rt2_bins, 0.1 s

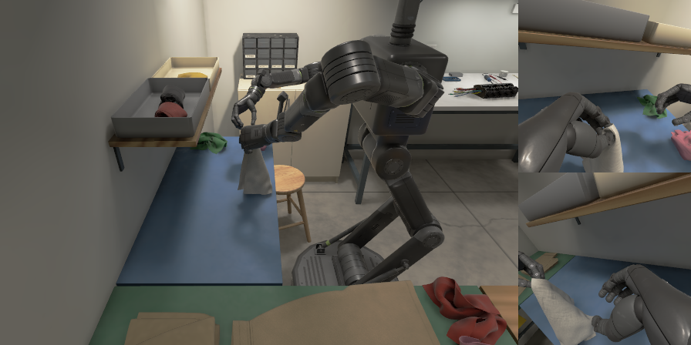R 471 -126 1011, -20 79 -58, 97 25 0, 30, tips 15 24 124, 21 69 125, 4 69 125, -13 69 121, -27 71 110. L 446 61 1033, 2 -72 -69, -100 1 -4, 0, tips 15 -42 123, 21 -55 126, 4 -54 125, -13 -49 122, -28 -51 109. Base. Camera 430 1033 1538, -1 -84 -55, -100 1 0

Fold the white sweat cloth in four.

0 128 128 128 128 128 128 176 128 128 128 128 128 128 128 128 128 128 128 128 128 128 128 128 128 128 128 128 128 255 128 128 128 128 128 128 128 128 128 128 128 128 128 128 128 128 128 128
